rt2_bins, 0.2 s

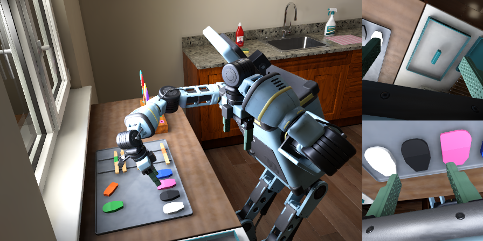R 549 -40 98, -39 14 -91, -17 -98 -7, 64. L 354 239 385, 0 0 -100, 0 100 0, 110. Base. Camera 814 972 903, -32 -83 -47, -92 38 -6

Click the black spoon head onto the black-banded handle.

0 127 140 113 117 129 129 107 128 128 128 128 128 128 0 128 128 128
